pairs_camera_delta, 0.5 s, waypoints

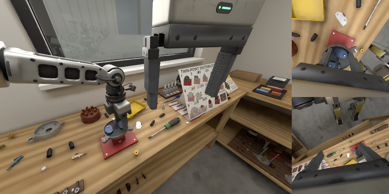R 67 -5 167, 0 86 51, -95 16 -26, 110. L -105 110 418, 1 85 52, 65 39 -65, 51. Base. Head -18 31. Camera 413, 0 -86 -51

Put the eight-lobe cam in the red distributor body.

R: position x=+0 y=+0 z=+0 | L: position x=-29 y=-54 z=-52 rotation rx=+0.1 ry=-0.6 rz=-0.4 grip=-13 | base forward=+0 left=+0 turn_left=+0.0
